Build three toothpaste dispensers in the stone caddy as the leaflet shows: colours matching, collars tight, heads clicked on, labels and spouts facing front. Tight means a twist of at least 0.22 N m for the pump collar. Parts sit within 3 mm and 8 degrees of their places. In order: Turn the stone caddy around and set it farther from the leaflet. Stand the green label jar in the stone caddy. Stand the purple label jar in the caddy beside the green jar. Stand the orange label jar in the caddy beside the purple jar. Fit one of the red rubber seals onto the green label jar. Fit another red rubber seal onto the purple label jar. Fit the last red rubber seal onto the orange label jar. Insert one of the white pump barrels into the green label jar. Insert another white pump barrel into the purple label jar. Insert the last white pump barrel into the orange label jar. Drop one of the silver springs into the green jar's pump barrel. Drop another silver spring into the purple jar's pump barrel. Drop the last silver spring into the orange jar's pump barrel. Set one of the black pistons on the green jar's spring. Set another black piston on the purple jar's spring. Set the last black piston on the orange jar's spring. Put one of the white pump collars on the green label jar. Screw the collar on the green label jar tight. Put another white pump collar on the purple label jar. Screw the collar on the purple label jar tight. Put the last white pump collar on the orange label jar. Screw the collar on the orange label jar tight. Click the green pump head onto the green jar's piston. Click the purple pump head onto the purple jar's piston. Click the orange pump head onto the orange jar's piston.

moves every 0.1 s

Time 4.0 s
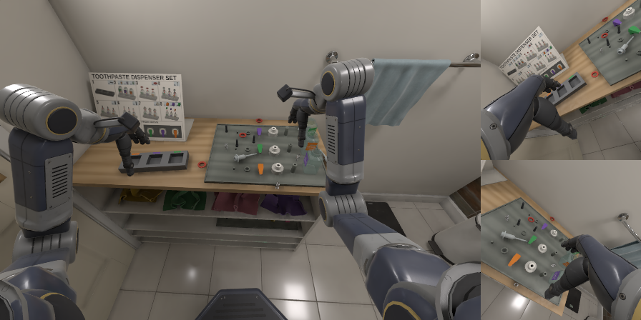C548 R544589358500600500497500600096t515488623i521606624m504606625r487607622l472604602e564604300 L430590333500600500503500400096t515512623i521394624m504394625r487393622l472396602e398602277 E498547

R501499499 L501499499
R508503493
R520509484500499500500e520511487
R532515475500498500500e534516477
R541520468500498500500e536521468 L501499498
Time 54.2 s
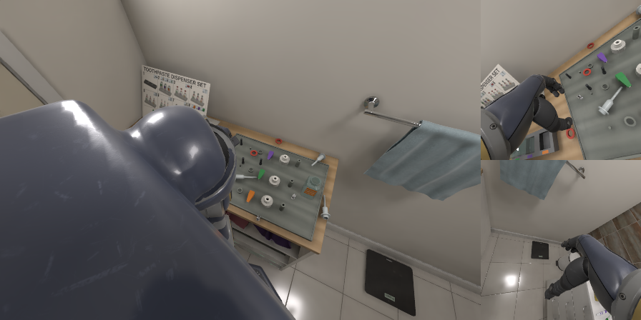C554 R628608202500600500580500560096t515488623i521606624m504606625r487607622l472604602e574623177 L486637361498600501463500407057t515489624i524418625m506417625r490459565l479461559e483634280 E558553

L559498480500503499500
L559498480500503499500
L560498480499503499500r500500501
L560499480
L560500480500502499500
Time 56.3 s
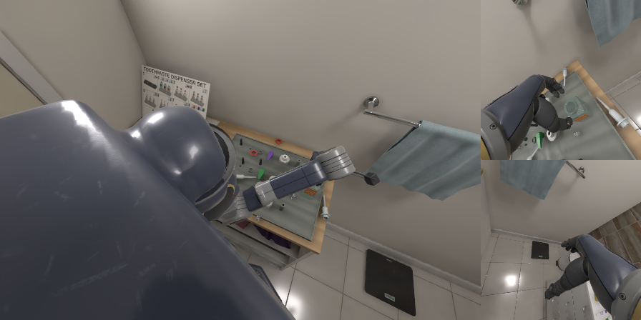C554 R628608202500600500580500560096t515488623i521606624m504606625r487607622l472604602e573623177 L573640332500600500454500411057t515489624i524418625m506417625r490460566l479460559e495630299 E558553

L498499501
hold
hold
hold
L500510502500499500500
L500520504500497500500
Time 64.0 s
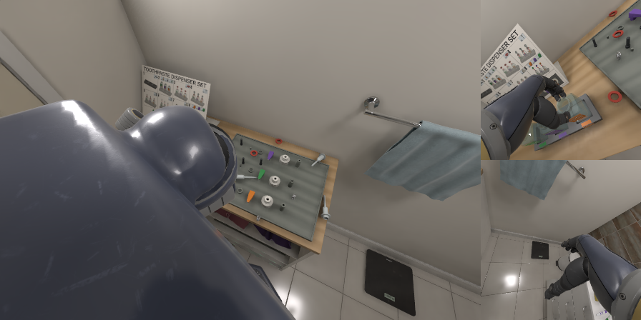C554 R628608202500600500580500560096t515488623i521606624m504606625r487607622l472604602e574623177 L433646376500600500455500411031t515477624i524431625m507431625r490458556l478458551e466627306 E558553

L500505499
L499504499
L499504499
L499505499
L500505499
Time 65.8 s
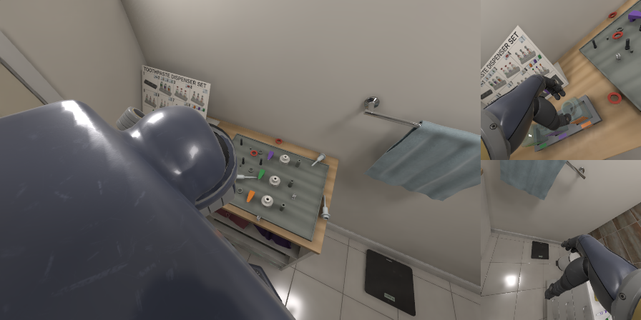C554 R628608202500600500580500560096t515488623i521606624m504606625r487607622l472604602e574623177 L435643376500600500454501411043t515483624i524425626m507424626r490459557l478459552e467627306 E558553

L507488501500500500500i500493500l500501503
Ll501503504
Lr500500502l501502504
L499500499r500500502l501501503
Lr500500502
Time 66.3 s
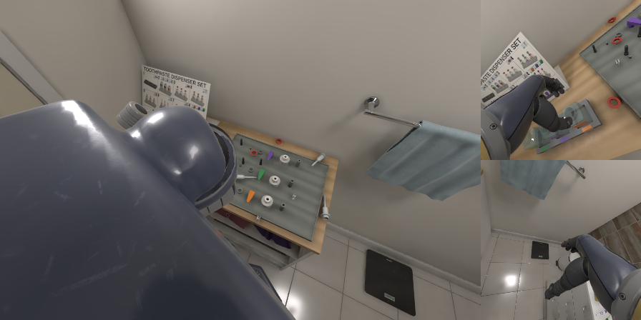C554 R628608202500600500580500560096t515488623i521606624m504606625r487607622l472604602e574623177 L437640376500600500454500411056t515489624i524418626m507418626r490459564l479461558e467627307 E558553

Lt500503501i499496501m499505498l500499501
Lt499510501i496489501m498519489r500501501
Lt500517500i495483500m499532472r500501501l500500501
Lt500519498i494483497m501531461r500500501
Li495489497m502517464r500500501
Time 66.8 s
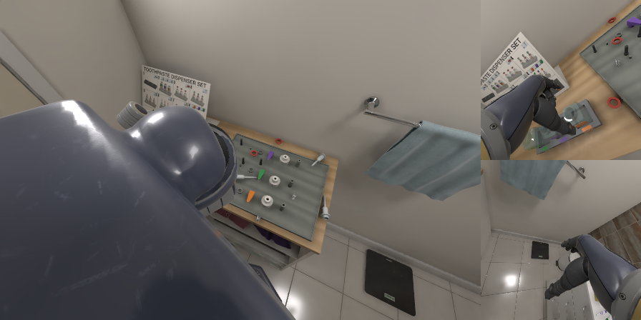C554 R628608202500600500580500560096t515488623i521606624m504606625r487607622l472604602e574623177 L437640376500600500454500411067t515509624i518398625m506454589r490460565l479461559e467627307 E558553

Ll500500501
hold
Lm500500497
L502499500t500492501i499504501
L513495503501504502500t500485501i499512501
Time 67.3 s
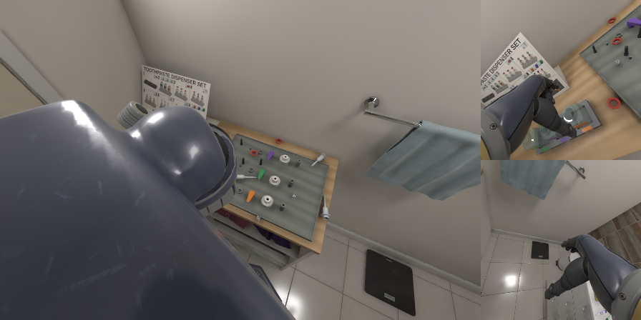C554 R628608202500600500580500560096t515488623i521606624m504606625r487607622l472604602e574623177 L438640377500600501454500411064t515507624i515399625m506456575r490460566l478461560e467627307 E558553

L527491506502508504500t500486499i500512501
L543494509504513506500t500489494i500510498e509505492
L553499512506517508500t500489487i500510489
L557503513508520509500t501489485i501512483
L558505513509523509500t501493495i500504496
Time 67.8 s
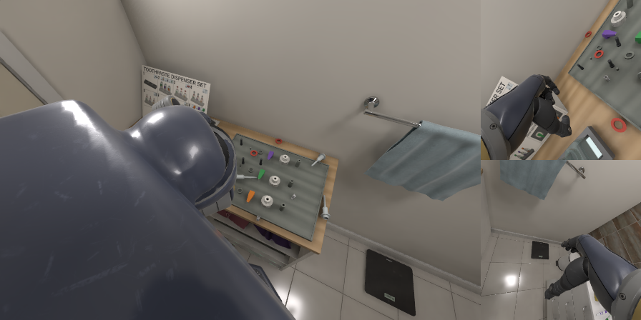C554 R628608202500600500580500560096t515488623i521606624m504606625r487607622l472604602e574623177 L464639384487598513429500430032t516485610i516420612m506456574r490460566l478461560e473629303 E558553

L558507512510524508500t500495499i501505497m500500498r500499498l501500498
L557508512512525507500t500500499i500501498m500501500r500499500l501500500
L556509512513525507500t499498497i500504496m500500499r500500499l500500499
L556510512514526506500t500494497i500506498m500500497r500500497l500500498
L555511511515526504500t500492498i501508498m500500497r500500497
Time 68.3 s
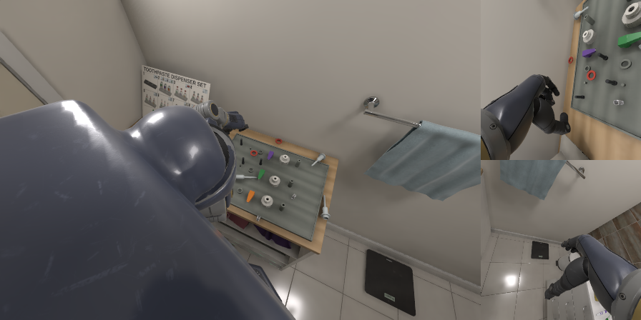C554 R628608202500600500580500560096t515488623i521606624m504606625r487607622l472604602e574623177 L496644392487590542404500472023t516480608i516426611m506456572r490460563l479461558e478631299 E558553

L554511512515526502500t501493498i501507498m500500497r500500497l501499497
L554512513514525501500t501506499i500495497m500500503r500500502l500500502
L553512513514524500500t500508499i499492498r500499503
L553513513514523499500
L553514514513521498500r500500502
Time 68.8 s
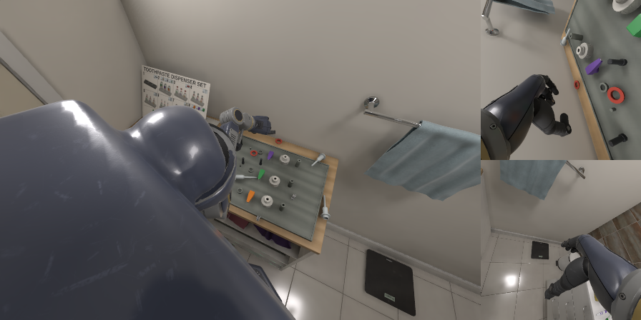C554 R628608202500600500580500560096t515488623i521606624m504606625r487607622l472604602e573623177 L528651400512575565402500518029t516484607i516422608m506456574r490459565l478461559e480630302 E558553

L552514514511519497500
L548515513509516497500r500501501
L539515511506509497500
L528513508502503498500
L513507504501501499500
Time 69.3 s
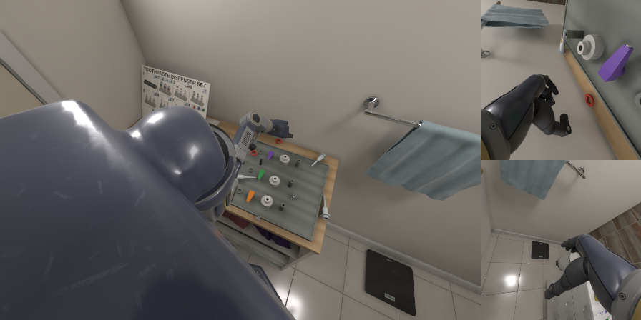C554 R628608202500600500580500560096t515488623i521606624m504606625r487607622l472604602e573623177 L550659406527567569407500536030t516484607i516422608m506456574r490460566l478461559e484626312 E558553

hold
L499499500500500500500
hold
hold
L500517501
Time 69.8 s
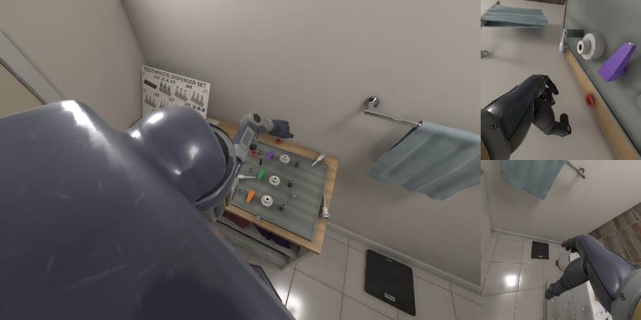C554 R628608202500600500580500560096t515488623i521606624m504606625r487607622l472604602e573623177 L551659407527567569407500537030t516484607i516422608m506456574r490460566l478461559e485626312 E558553

L500534502
L500539503
L501536504
L502526506
L503514509
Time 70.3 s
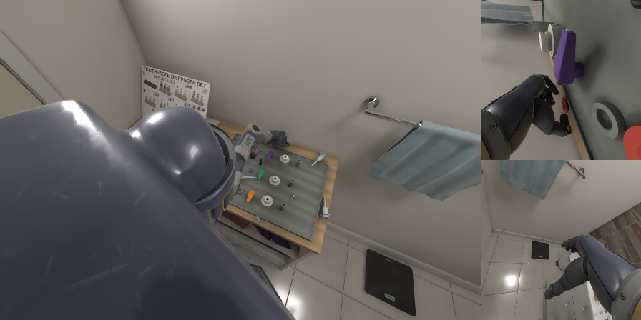C554 R628608202500600500580500560096t515488623i521606624m504606625r487607622l472604602e573623177 L552678409527567569407500537030t516484607i516422608m506456574r490460566l478461559e488624316 E558553

L503508509
L502505505
L500502502
hold
hold
hold
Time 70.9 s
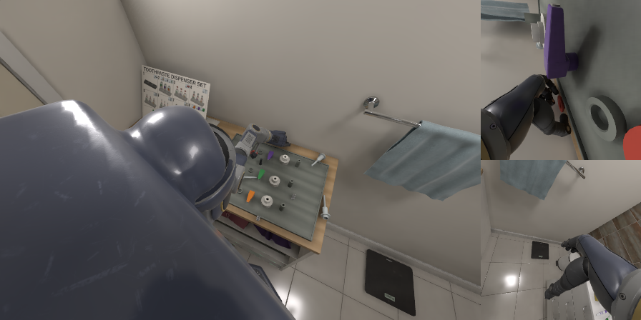C554 R628608202500600500580500560096t515488623i521606624m504606625r487607622l472604602e573623177 L553680412527567569407500537029t515484607i516422608m506456574r490460566l478461559e490621320 E558553

Lt501497500i501504500
Lt501495500i501505500
Li501505500
Lt501496500i500505500
Li500505500
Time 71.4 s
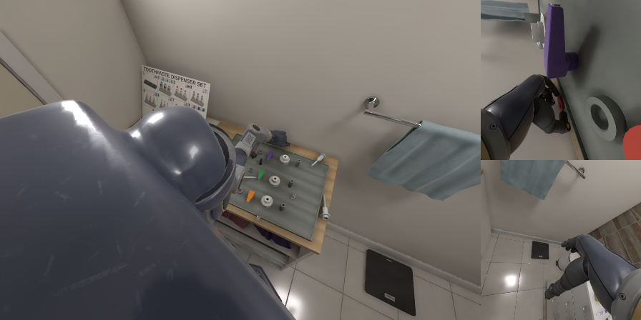C554 R628608202500600500580500560096t515488623i521606624m504606625r487607622l472604602e573623177 L553680412527567569407500537021t516479607i517429608m506456574r490460566l478461559e490621320 E558553

Lt501498500i501505500
Lt500502500i500501500
Lt500499499i500502499m500500498r500500498l500500499
Lm500500497r500500497l501500497
Lt501496499i501504499m500500497r500500497
Lm500500497r500500497l501499498
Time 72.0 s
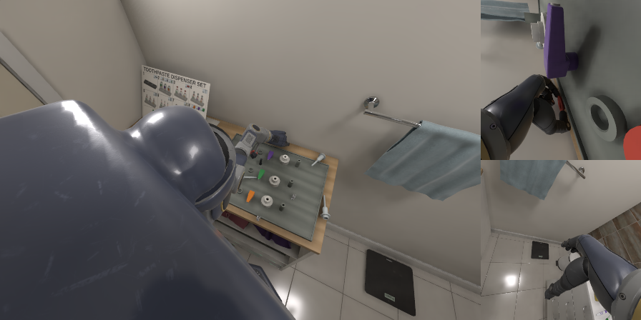C554 R628608202500600500580500560096t515488623i521606624m504606625r487607622l472604602e573623177 L553680412527567569407500537019t516478606i517431608m506456571r490460563l479461556e490621320 E558553

Lt500498500i500503500m500500497r500500497l500499498
Lt500499500i500503499m500500497r500499498
hold
hold
L493485499500498500500
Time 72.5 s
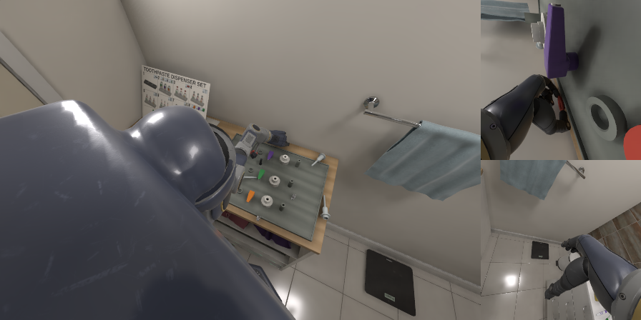C554 R628608202500600500580500560096t515488623i521606624m504606625r487607622l472604602e573623177 L552679412527567569407500536019t517478607i517431608m506456568r490459561l479460555e490621320 E558553

L484471498500496500500e484510486
L468467496500492500500
L453470494500489500500
L444474493500488500500
L441479494500486501500
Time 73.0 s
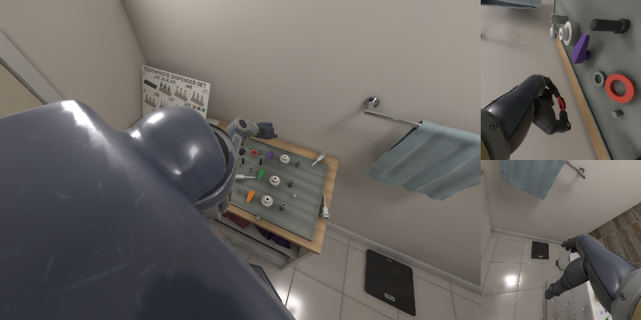C554 R628608202500600500580500560096t515488623i521606624m504606625r487607622l472604602e574623177 L529663409513567573402500518019t517478607i517431608m506456568r490459561l479460555e481628307 E558553

L441483494500485501500t500498499r499499499
L440485494500484501500t500497499i501505499m500500499l500500499
L439486494500484501500r500499498
L439487494500483501500m500499498l500500499
L439489495500482501500
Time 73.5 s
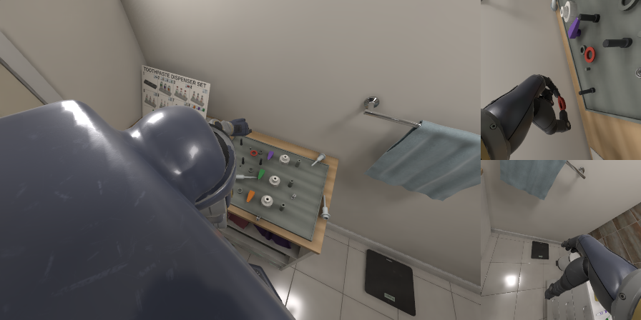C554 R628608202500600500580500560096t515488623i521606624m504606625r487607622l472604602e574623177 L495655406489567574401498487019t517477607i517431608m506456566r490458559l478460554e478632294 E558553

L439490495500482502500
L439490494500482502500
L439490494499482501500
L439491495499482501500
L439492495500482501500t499498499i500504499m500500501
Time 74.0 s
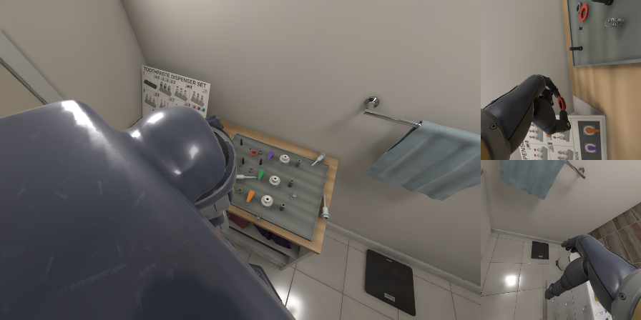C554 R628608202500600500580500560096t515488623i521606624m504606625r487607622l472604602e574623177 L460650403464567565411496455019t517477607i517431608m506455565r490458559l478460554e478633291 E558553

L438492495500483501500t499499499i500503499m500501501r500500501
L438492495499484501500m500501502l501500501
L438493494499484501500
L438494494500484501500e487496511
L438495495500485501500
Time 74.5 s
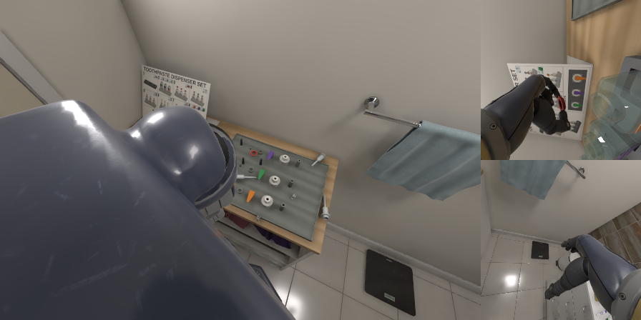C554 R628608202500600500580500560096t515488623i521606624m504606625r487607622l472604602e574623177 L425647400445567550429494430019t516477607i517431608m506456567r490458560l479460554e474631297 E558553

L438496494499487501500
L439496494499489501500
L441498494500491501500e485490522
L451502495500494500500e488490521
L465504496t500498499i501504498e490490517
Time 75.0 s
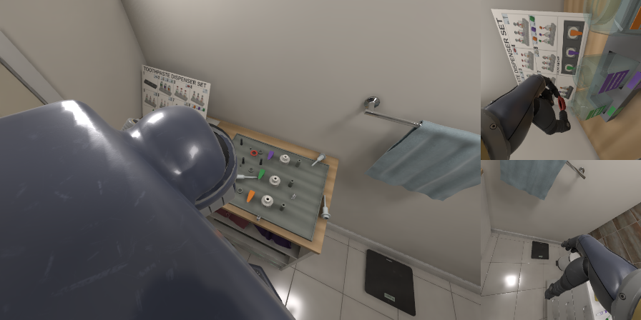C554 R628608202500600500580500560096t515488623i521606624m504606625r487607622l472604602e574623177 L395647397437567539442493419019t516477607i517431608m506456567r490458560l479460554e465626308 E558553

L481502497e495494510
Lm500500499
hold
Li500503499
L500501499m500500501
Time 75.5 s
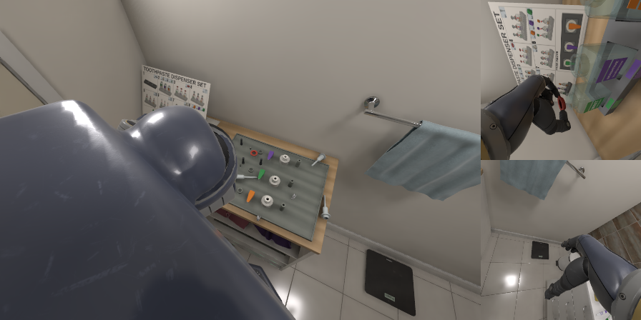C554 R628608202500600500580500560096t515488623i521606624m504606625r487607622l472604602e574623177 L392647397437567540442493419018t517477607i517431608m506456567r490458560l479460554e463624310 E558553

L500505499503500501500
L500508499505500502500
L500508499
L500505499
L500503499
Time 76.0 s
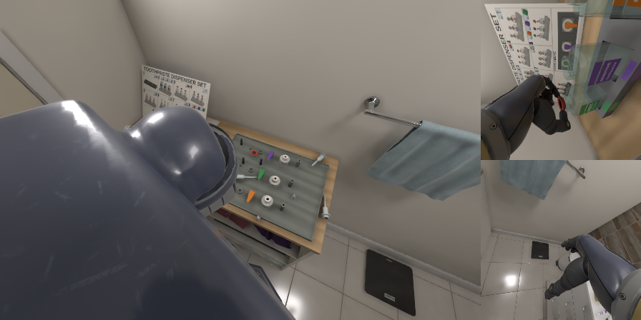C554 R628608202500600500580500560096t515488623i521606624m504606625r487607622l472604602e574623177 L392650397436564542442495419018t517477607i517431608m506456568r490458560l479460554e465626308 E558553

L499502499
hold
hold
L499501499
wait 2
Lt500499500i500501500
L499501499500499500500t500501500i500499500
Lt500503500i500498500
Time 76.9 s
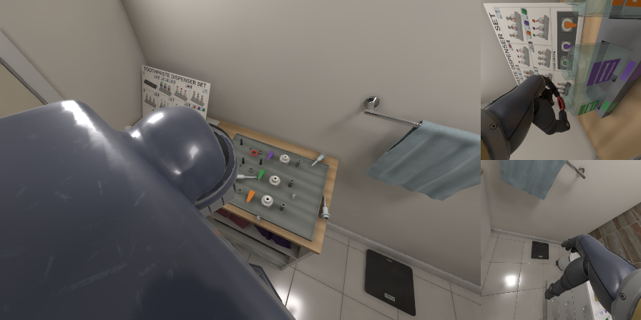C554 R628608202500600500580500560096t515488623i521606624m504606625r487607622l472604602e574623177 L392651397435564542443495418019t515477606i517429608m506456568r490458560l479460554e465626308 E558553

L499501499500501500500t500504501i500497500
L499500499t499505501i499496500
L500496500501499500500t500505501i499494500m500500503r500500502l500500502
L508487499500499499500t500503500m500500505
L518479498499500498500m500500505
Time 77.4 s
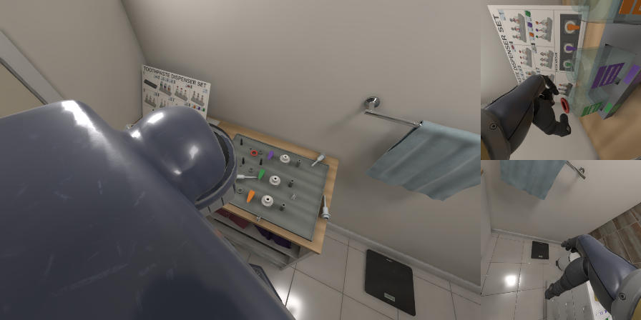C554 R628608202500600500580500560096t515488623i521606624m504606625r487607622l472604602e574623177 L395647397436565542442496418029t515484607i516423608m506457572r490458562l479460556e466626308 E558553

L535483497497499495500r500500502l500500502
L551492496495497492500t501500500m500500502
L558497496494497491500r500500502l500500502
L558500496494497490500
L558503496494496489500r500501501l500501501
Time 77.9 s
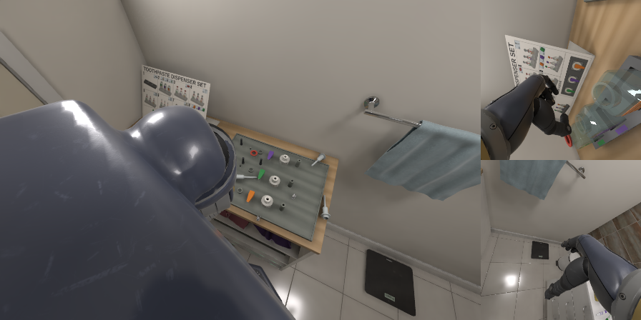C554 R628608202500600500580500560096t515488623i521606624m504606625r487607622l472604602e574623177 L424645395445577532446496416029t516484607i516422608m506457574r490458564l478460558e475630302 E558553

L557504496494495488500
L557505497494496487500r500501501
L557506497493496487500l501500501
L557508496493496487500r500501501
L557508496494496486500
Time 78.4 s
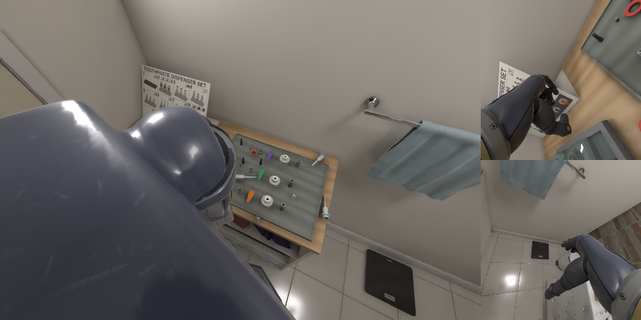C554 R628608202500600500580500560096t515488623i521606624m504606625r487607622l472604602e574623177 L457649393464591518452498412029t516484607i516422608m506457574r490460566l479461560e481632296 E558553

L556509496494495486500
L557510497494495487500
L556512497495496487500
L556513496495496487500
L556515496496497488500
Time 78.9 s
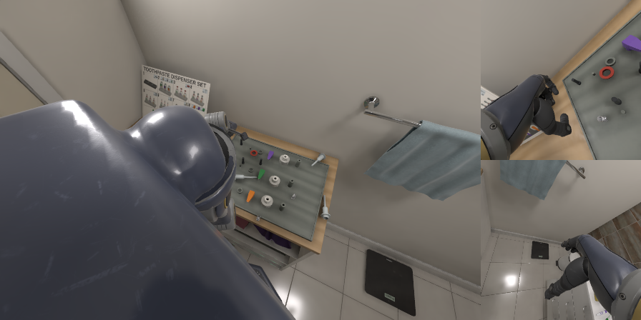C554 R628608202500600500580500560096t515488623i521606624m504606625r487607622l472604602e574623177 L490656390486599505460499409029t516484607i516422608m506457574r490460566l479461560e485632293 E558553

L555517496497497489500
L552520496497497490500
L548522496497497492500
L536524497498498495500
L522523498
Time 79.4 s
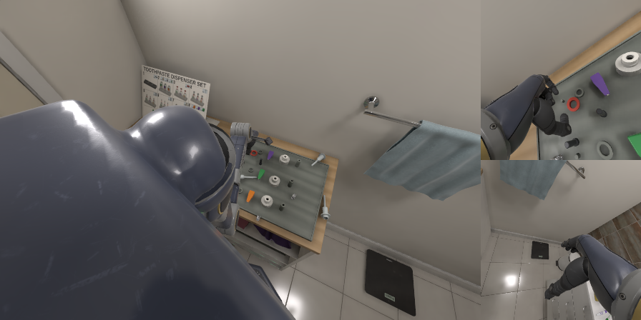C554 R628608202500600500580500560096t515488623i521606624m504606625r487607622l472604602e573623177 L515669388499600500464499407029t516484607i516422608m506457574r490460566l479461560e486633291 E558553

L510514499
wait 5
L499499500
hold
hold
hold
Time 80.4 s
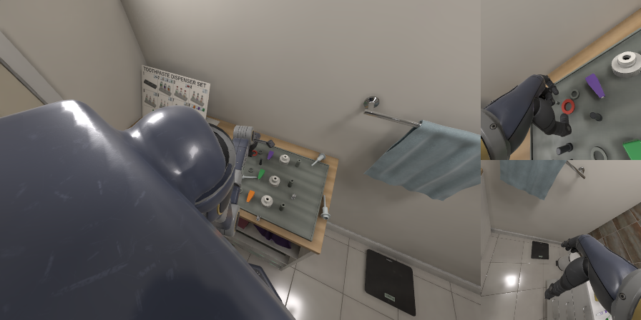C554 R628608202500600500580500560096t515488623i521606624m504606625r487607622l472604602e574623177 L517671388500600500464500407029t516484607i516422608m506457574r490460566l479461560e486633291 E558553

L499504499500501499500
L499510499
L499514500
L500515499
L500513499
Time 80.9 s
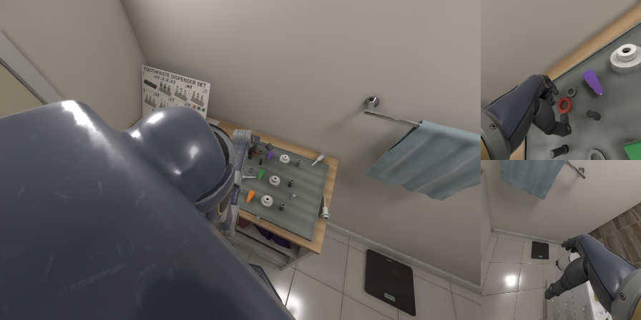C554 R628608202500600500580500560096t515488623i521606624m504606625r487607622l472604602e574623177 L517676388500600500463500407029t516484607i516422608m506457574r490460566l479461560e486633290 E558553

L499510499
hold
L499501500
hold
hold
Lt500495499i500504500
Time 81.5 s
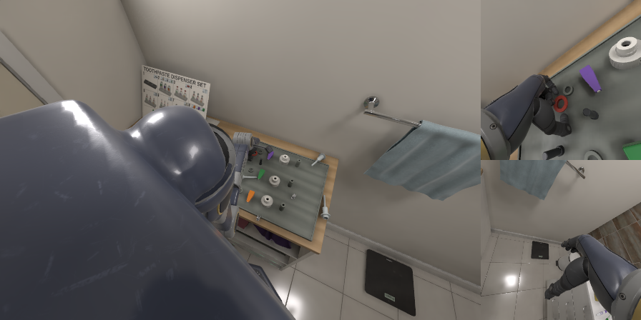C554 R628608202500600500580500560096t515488623i521606624m504606625r487607622l472604602e574623177 L517679388500600500463500407029t516484607i516422608m506457574r490460566l479461560e486633290 E558553

Lt501494499i501505500
Li501505500
Lt500497500i500505500
Li500505500
Lt500502500i500501500
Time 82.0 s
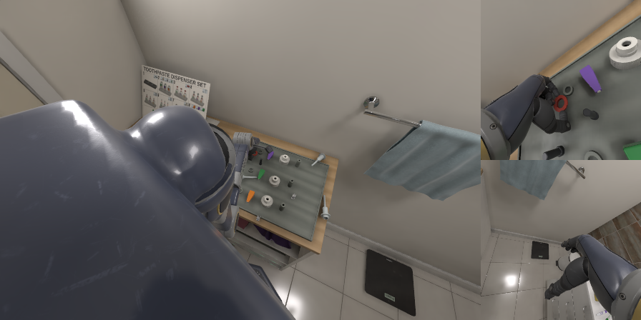C554 R628608202500600500580500560096t515488623i521606624m504606625r487607622l472604602e574623177 L517679388500600500463500407020t516478607i517429608m506457574r490460566l479461560e486633290 E558553

Lt500501499i500502499m500500499r500500499l500500499
Lt500499499m500500497r500500497l500500497
Lt500497499i500504499
Lt500496500m500500497r500500497l500500497
Lm500500497r500500497
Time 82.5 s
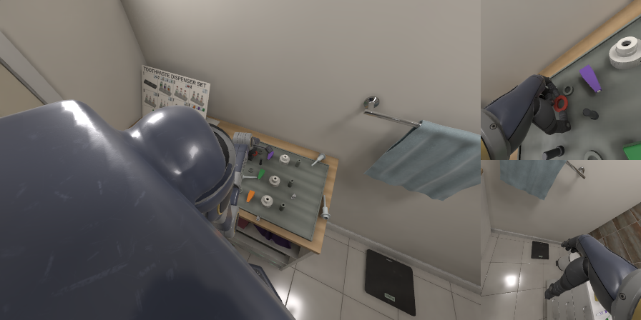C554 R628608202500600500580500560096t515488623i521606624m504606625r487607622l472604602e574623177 L517679388500600500463500407019t516478606i517431607m506456571r491460562l479460556e486633290 E558553

Li501504499m500500497l500500498
Lt501497499m500500497r500499498l500499498
Lm500500497l500499498
L498497499
L494484499500499500500i500504499m500499498r499499498l500499499
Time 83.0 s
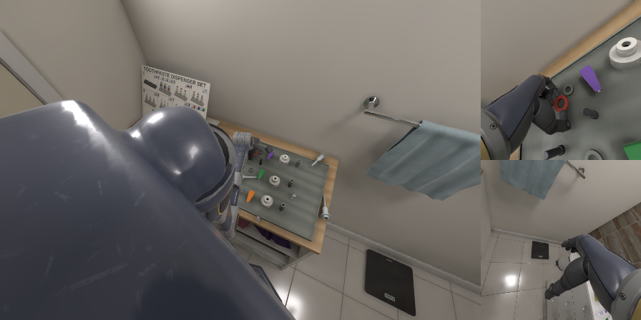C554 R628608202500600500580500560096t515488623i521606624m504606625r487607622l472604602e574623177 L516678388500600500463500407019t517477606i517431608m506456566r491459560l479459554e486633290 E558553

L487470499
L471464499499498500500
L454464499498496501500
L444469499498495501500
L440475498498495500500
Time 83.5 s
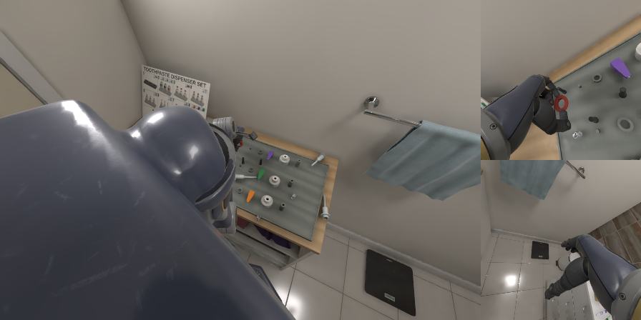C554 R628608202500600500580500560096t515488623i521606624m504606625r487607622l472604602e574623177 L495660388500600498470498405019t517477606i517431608m506455565r490458558l478459553e485633291 E558553

L439479498498495500500
L438481499498495501500
L437484499498495501500
L437486498497494501500
L437487498497494501500e485492523
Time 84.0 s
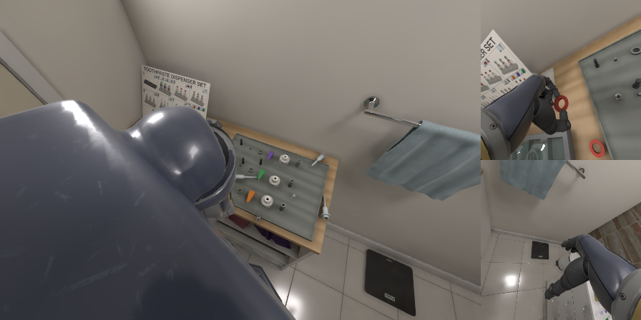C554 R628608202500600500580500560096t515488623i521606624m504606625r487607622l472604602e574623177 L461651387499600494480494402018t517477606i517431608m506455565r490458558l478459553e483631301 E558553

L437488498498495501500
L436490498498495501500
L436492498498495501500
L437494498499496500500t500497499i501504499r500499500
L440496497499496500500
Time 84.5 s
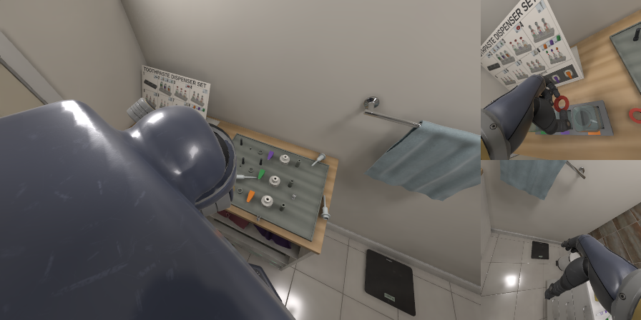C554 R628608202500600500580500560096t515488623i521606624m504606625r487607622l472604602e574623177 L426647386500600491488491401018t517477607i517431608m506455565r490458558l478459553e470624315 E558553

L451500498
L464503498500499501500
L481503498
hold
hold
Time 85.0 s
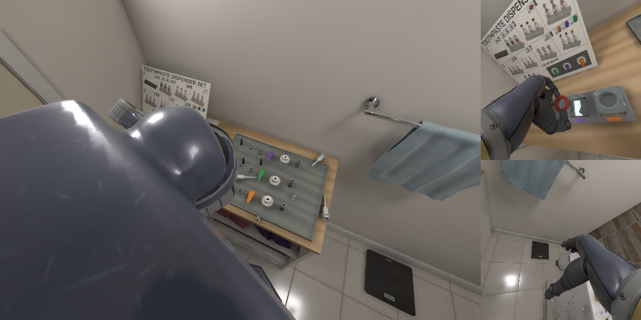C554 R628608202500600500580500560096t515488623i521606624m504606625r487607622l472604602e574623177 L413648386499599490490490401018t517477607i517431608m506455565r490458558l478459553e462619319 E558553

L500499499
L499500499499500500500
L498503500495500495500
L498506501491500491500
L498506500493500494500
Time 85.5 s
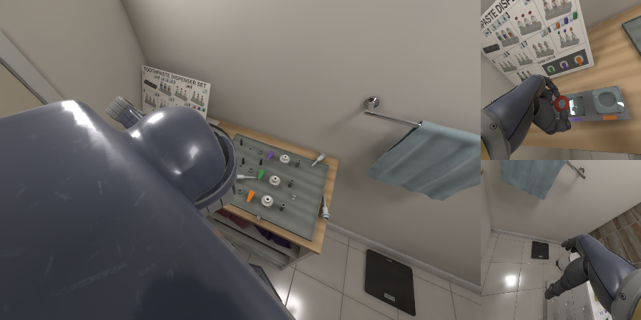C554 R628608202500600500580500560096t515488623i521606624m504606625r487607622l472604602e574623177 L413650386507598481489482402018t517477607i517431608m506455565r490458558l478459553e459615322 E558553

L499505499
L500504499
L500504498
L500503498
L500503498
